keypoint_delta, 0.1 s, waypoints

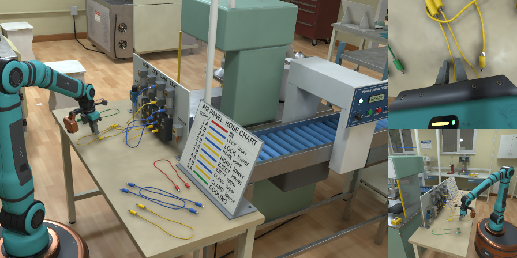R -440 965 1899, 16 97 16, 70 0 -71, 16. Camera 984, 2 44 90, 100 -5 0

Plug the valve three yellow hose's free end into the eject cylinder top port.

R501505501500499499500499499
